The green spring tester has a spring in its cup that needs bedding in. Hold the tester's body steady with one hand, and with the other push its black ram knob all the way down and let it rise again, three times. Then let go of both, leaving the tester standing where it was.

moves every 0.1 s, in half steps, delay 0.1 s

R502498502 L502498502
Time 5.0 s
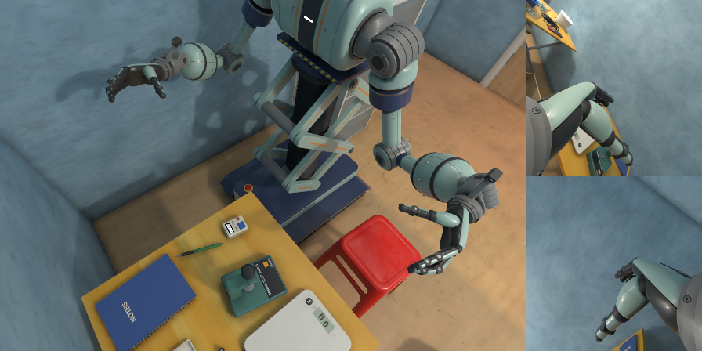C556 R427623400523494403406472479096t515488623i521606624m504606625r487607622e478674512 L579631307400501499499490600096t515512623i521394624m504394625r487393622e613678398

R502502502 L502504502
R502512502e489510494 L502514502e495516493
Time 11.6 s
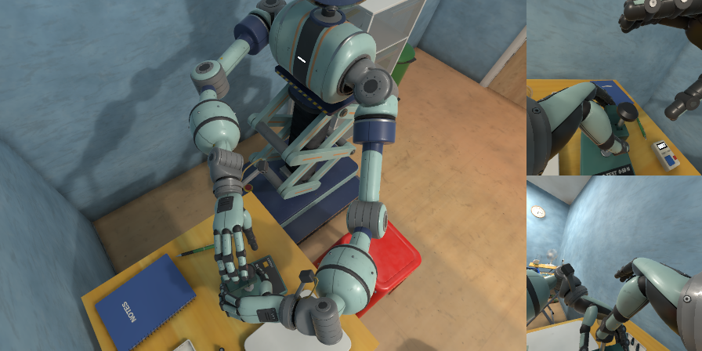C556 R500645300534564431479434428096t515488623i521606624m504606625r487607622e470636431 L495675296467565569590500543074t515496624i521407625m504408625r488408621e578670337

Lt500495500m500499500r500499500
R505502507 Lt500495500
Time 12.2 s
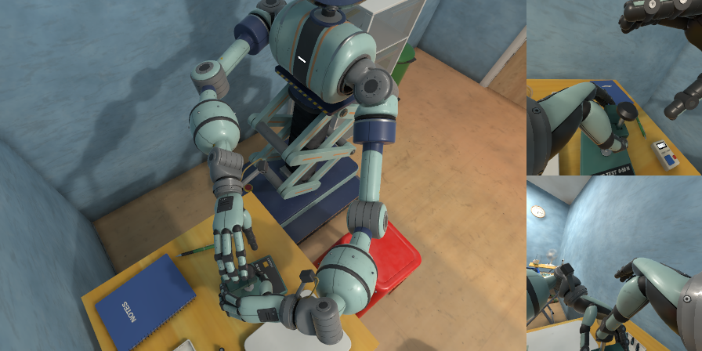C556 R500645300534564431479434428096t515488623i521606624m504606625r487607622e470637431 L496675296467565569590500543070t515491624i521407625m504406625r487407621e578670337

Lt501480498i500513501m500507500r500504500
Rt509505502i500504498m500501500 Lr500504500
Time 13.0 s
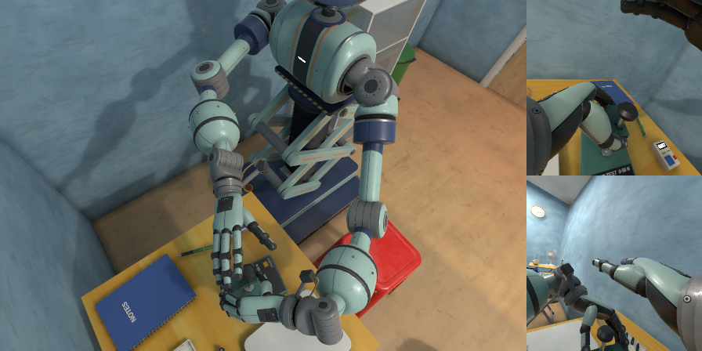C556 R500645300534564431479434428042t574586585i526641600m504645610r484634608e470637431 L496675296467565569590500543067t515490625i521408625m504408625r487408622e578670337

Rt490507497i498495505m500502498r499507493
Rt496492507i492471522m499475516r500490507
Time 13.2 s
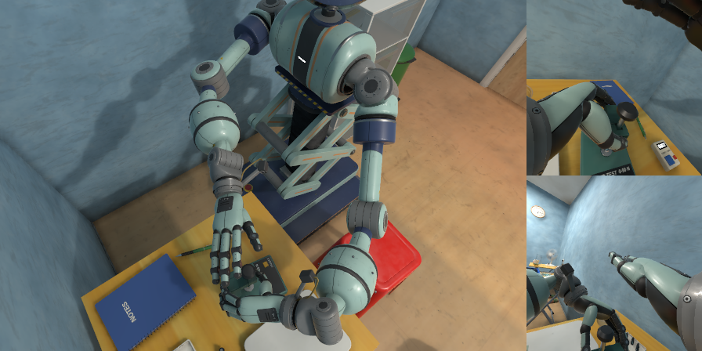C556 R500645300534564431479434428032t561600576i526642599m505652603r483642601e470637431 L496675296467565569590500543067t515490625i521408625m504408625r487408622e578670337

Rt491478512i491438530m499421517r503445520
Rt482464510i494418519m501399480r506407496
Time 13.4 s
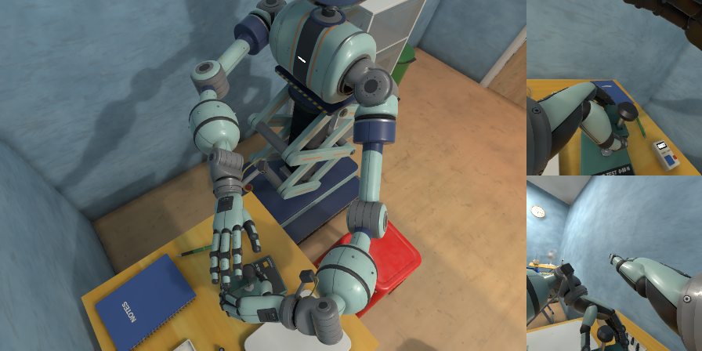C556 R500645300534564431479434428019t557596582i521625614m504636616r483635607e470637431 L496675296467565569590500543067t515490625i521408625m504408625r488408622e578670337

Rt470456499i498435504m503426455r507417456
Rt473464495i501465496m502470460
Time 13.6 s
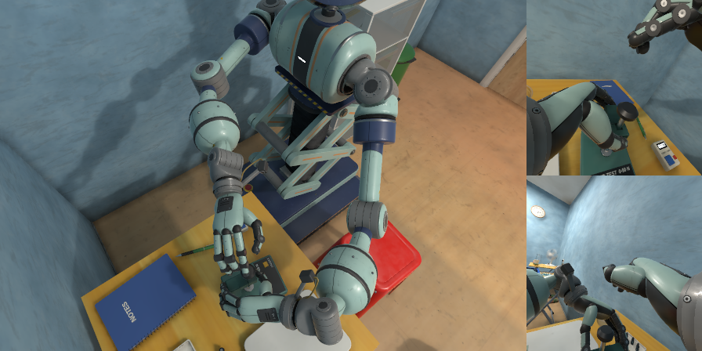C556 R500645300534564431479434428000t546574588i516570629m505557606r487564611e470637431 L496675296467565569590500543067t515490625i521408625m504408625r488408622e578670337

Rt481478493r502490471
Ri500496499m500498493
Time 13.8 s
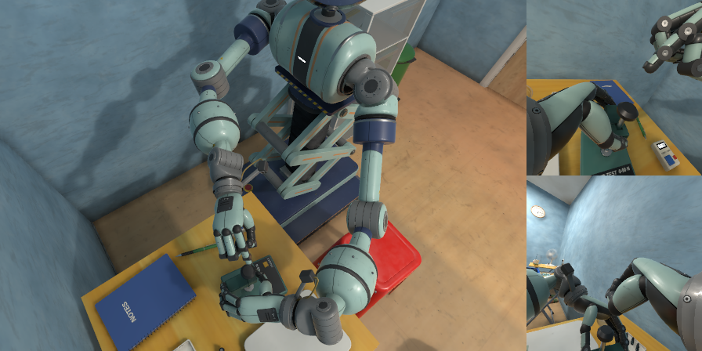C556 R500645300534564431479434428000t527549584i517550625m506544580r490540572e470637431 L496675296467565569590500543067t515490625i521408625m504408625r488408622e578670337

Rt496497497i500497499m500500495r500500495
R505516505i500499500
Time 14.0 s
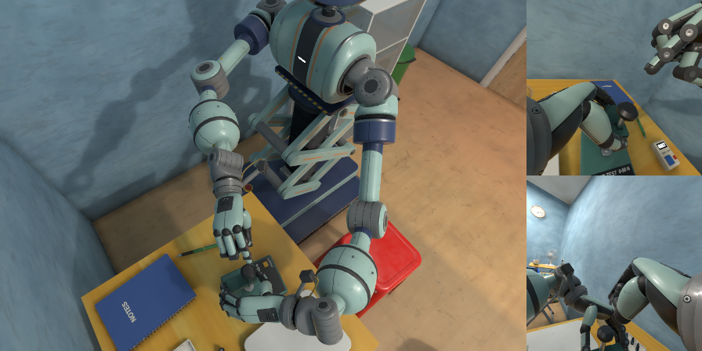C556 R500645300534564431479434428000t522545581i517549625m506543576r490540569e470637431 L496675296467565569590500543067t515490625i521408625m504408625r488408622e578670337

R503536504
R503548504
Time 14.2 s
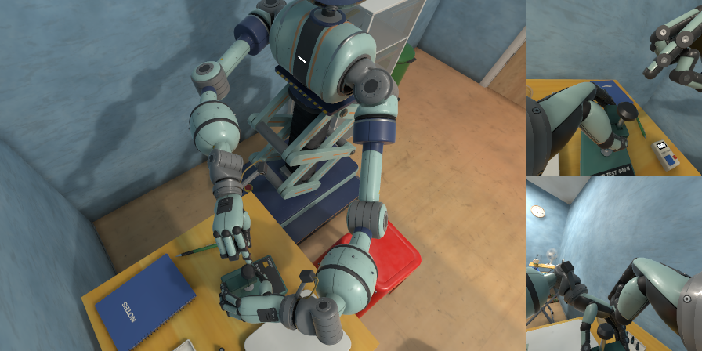C556 R499647300534564431479434428000t521544580i517548625m506544575r490540566e471637431 L496675296467565569590500543067t515490625i521408625m504408625r488408622e578670337

R507546505
R507546507
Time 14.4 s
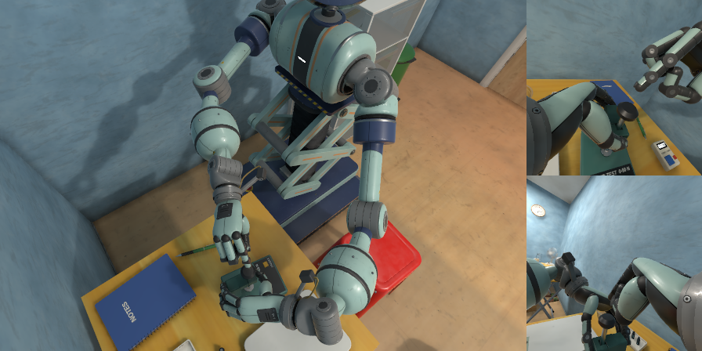C556 R499652300534564431479434428000t521544580i517548625m506544575r490540566e471641431 L496675296467565569590500543067t515490625i521408625m504408625r488408622e578670337

R507546507
R507548507
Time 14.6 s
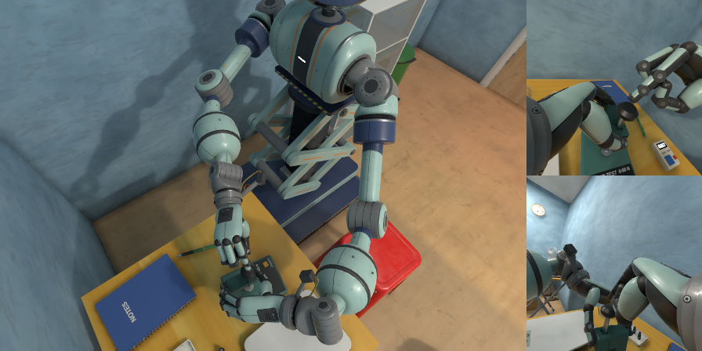C556 R499658300534564431479434428000t521544580i517548625m506544575r490540566e472644431 L496675296467565569590500543067t515490625i521408625m504408625r488408622e578670337

R507546507
R507542507
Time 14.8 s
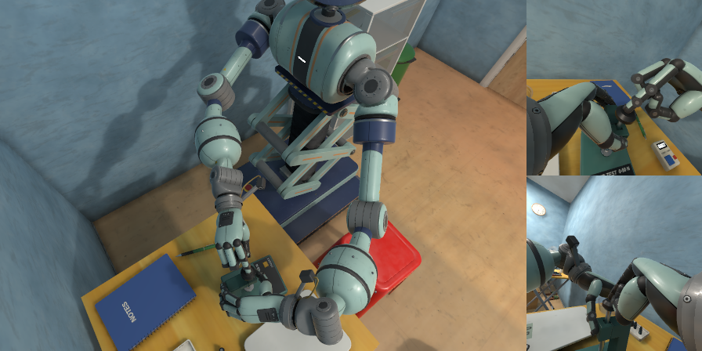C556 R499662300534564431479434428000t521544580i517549625m506544575r490540566e473648432 L496675296467565569590500543067t515490625i521408625m504408625r488408622e578670337

R507532507
R507522507
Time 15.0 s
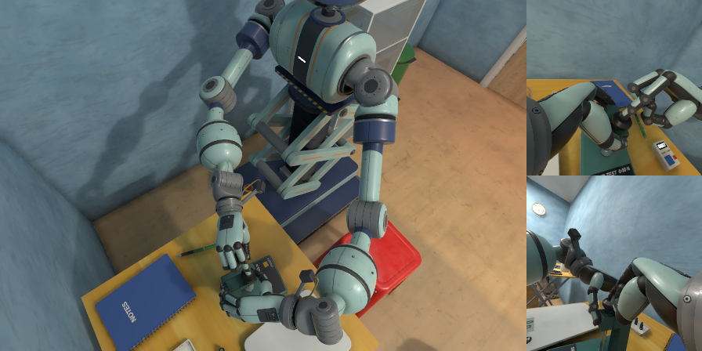C556 R499666300534564431479433428000t521544580i517549625m506544575r490540566e475651432 L496675296467565569590500543067t515490625i521408625m504408625r488408622e578670337

Ri500498499
Ri500497499
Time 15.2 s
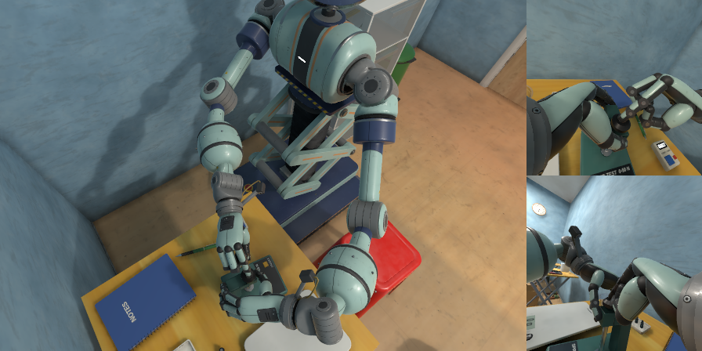C556 R499667300534564431479433429000t521544580i517550625m506544575r490540566e475652432 L496675296467565569590500543067t515490625i521408625m504408625r488408622e578670337

hold
Ri500498499
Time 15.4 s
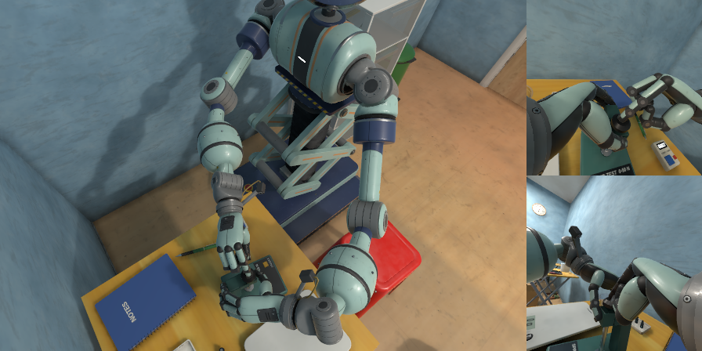C556 R499667300534564431479433429000t521544580i517550625m506544575r490540566e475652432 L496675296467565569590500543067t515490625i521408625m504408625r488408622e578670337

R505502505i500495499
R505490505
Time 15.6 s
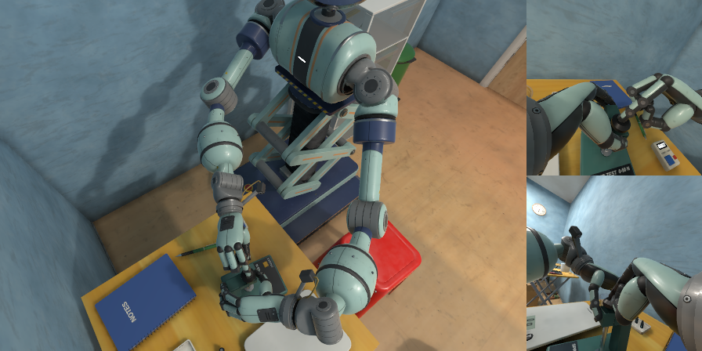C556 R499667300534564431479433429000t521544580i517551625m506544575r490540566e475652432 L496675296467565569590500543067t515490625i521408625m504408625r488408622e578670337

R505474505
R507460505i501496498
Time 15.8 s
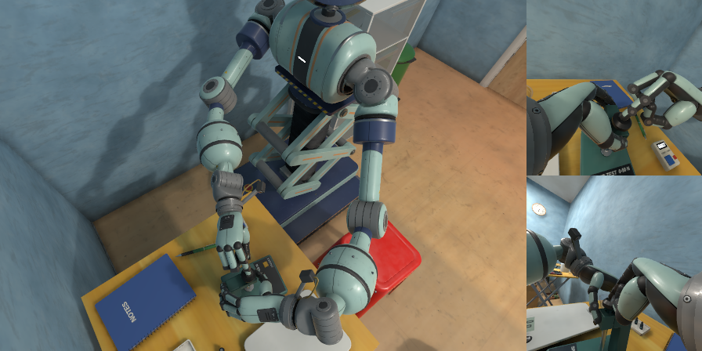C556 R499665300534564431479433428000t521544580i517549625m506544575r490540566e475651432 L496675296467565569590500543067t515490625i521408625m504408625r488408622e578670337

R507460507
R507468507i500498499
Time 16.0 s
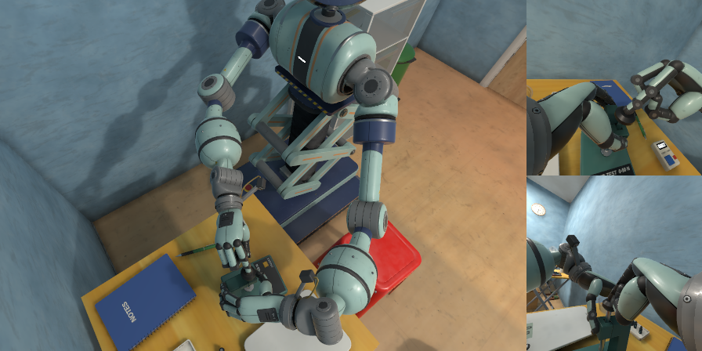C556 R499660300534564431479433428000t521544580i518546624m506544575r490540566e474649432 L496675296467565569590500543067t515490625i521408625m504408625r488408622e578670337

R507482507i500499500
Ri499503501
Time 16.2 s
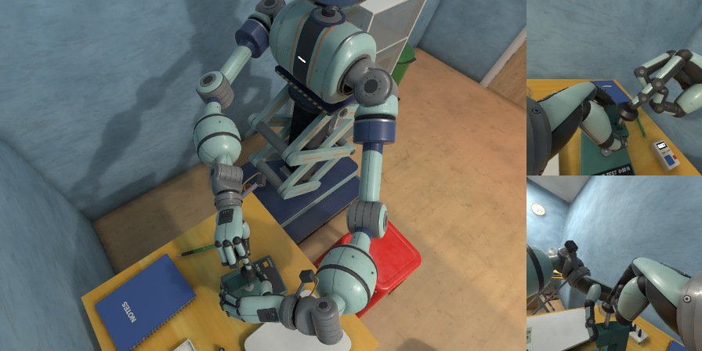C556 R499658300534564431479434428000t521544580i518544623m506544575r490540566e473646432 L496675296467565569590500543067t515490625i521408625m504408625r488408622e578670337

R507508505i500501500
R507524505i500503501
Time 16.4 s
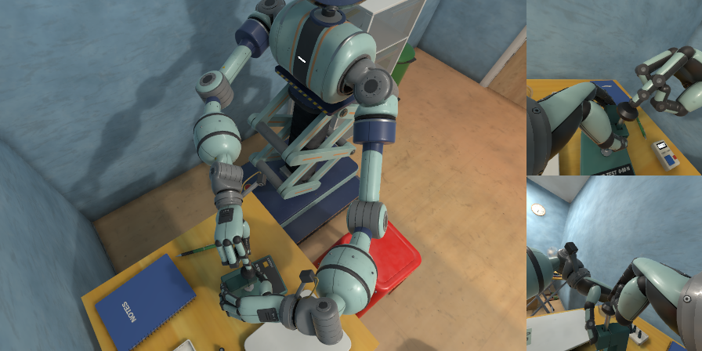C556 R499657300534564431479434428000t521544580i518546624m506544575r490540566e473646432 L496675296467565569590500543067t515490625i521408625m504408625r488408622e578670337

R507538507
R505546507i500501501
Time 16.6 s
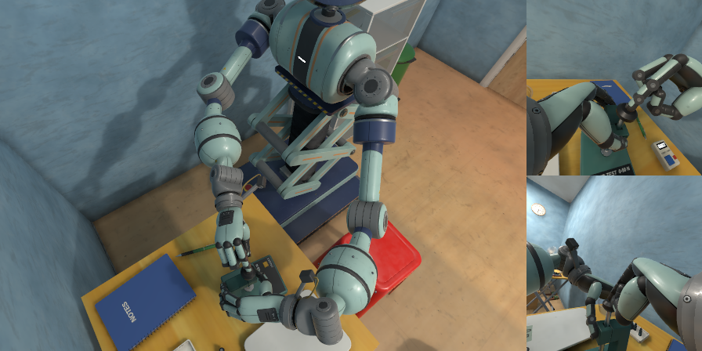C556 R499661300534564431479434428000t521544580i518547624m506544575r490540566e473647432 L496675296467565569590500543067t515490625i521408625m504408625r488408622e578670337

R507544507i499501500
R507534507i499500500
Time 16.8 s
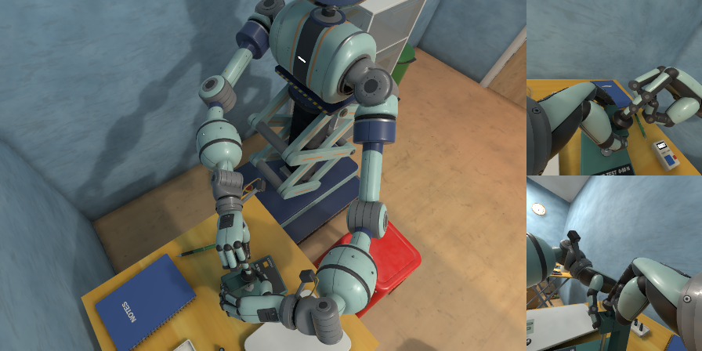C556 R499665300534564431479434428000t521544580i518547624m506544575r490540566e474650432 L496675296467565569590500543067t515490625i521408625m504408625r488408622e578670337

R505524507i499501500
R505516505i500501500
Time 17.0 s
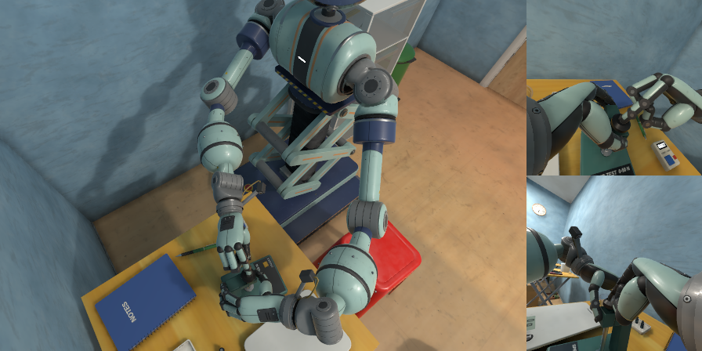C556 R499667300534563431479433429000t521544580i517548625m506544575r490540566e475652432 L496675296467565569590500543067t515490625i521408625m504408625r488408622e578670337

R505516503
Ri500501500
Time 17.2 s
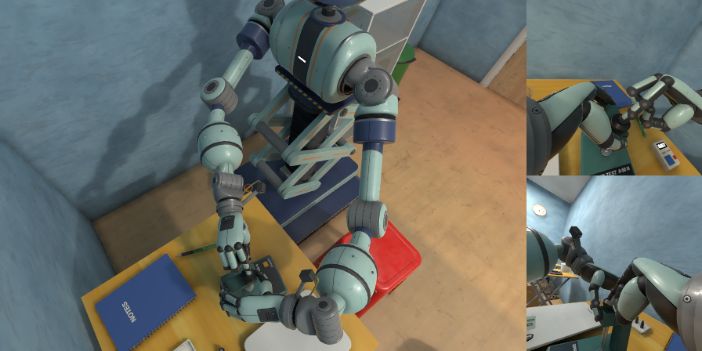C556 R499667300534563430479433429000t521544580i517548624m506544575r490540566e475653432 L496675296467565569590500543067t515490625i521408625m504408625r487408622e578670337

hold
R505506505i499502501
R505494503
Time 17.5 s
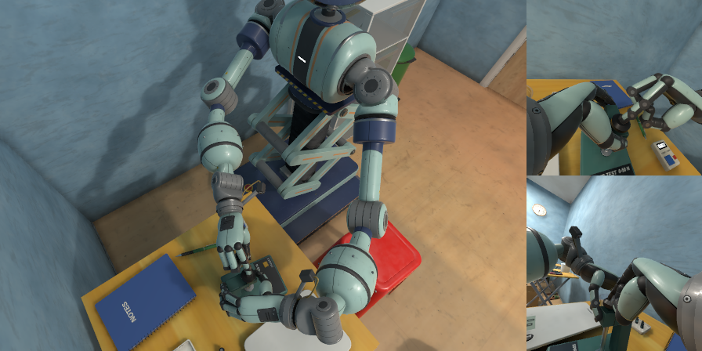C556 R499667300534563430479433429000t521544580i517548625m506544575r490540566e475653432 L496675296467565569590500543067t515490625i521408625m504408625r487408622e578670337

R505476503i499501500
R505462505
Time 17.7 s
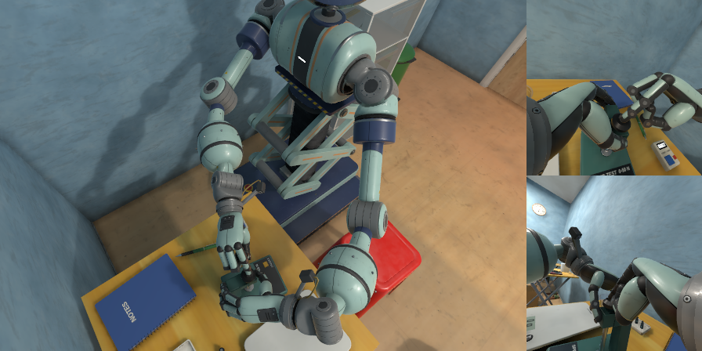C556 R499666300534564431479433428000t521544580i517548625m506544575r490540566e475652432 L496675296467565569590500543067t515490625i521408625m504408625r487408622e578670337

R507462507
R507468507
